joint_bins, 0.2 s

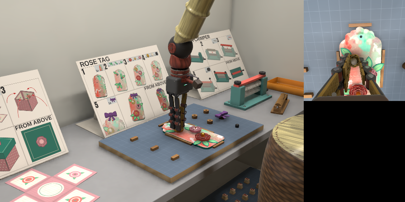R joints 2 22 36 91 0 29 -5, 577 -15 61, 1 0 -100, 5 -100 0, 21. Torso joints 259. Camera -247 859 582, 70 -63 -34, -67 -74 -1

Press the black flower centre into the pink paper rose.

129 123 127 131 128 131 127 50 128
